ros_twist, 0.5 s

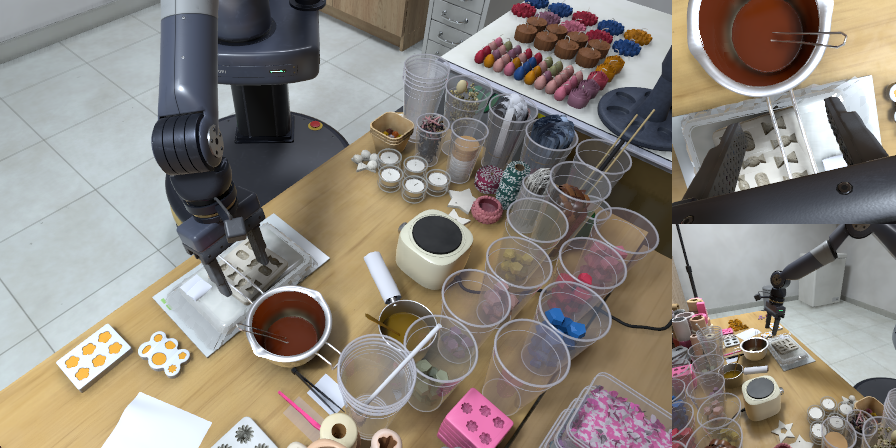R 689 54 119, 17 19 -97, 74 -68 0, 65. Camera 1127 172 730, -66 3 -75, 4 100 1

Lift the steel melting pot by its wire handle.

twist: {linear: {x: 0.004, y: 0.011, z: -0.073}, angular: {x: 0.00, y: 0.00, z: 0.00}}
gripper: {position: 0.050}
